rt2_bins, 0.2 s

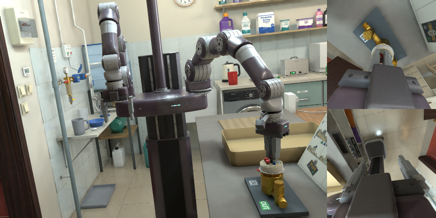R 311 -160 1133, 0 0 -100, 0 -100 0, 94. L 524 387 1002, -4 0 -100, 76 65 -3, 14. Base. Camera 1513 106 1394, -98 -7 -20, -5 99 -11

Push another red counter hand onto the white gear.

0 128 128 128 128 128 128 0 128 127 126 128 128 128 236 128 128 128
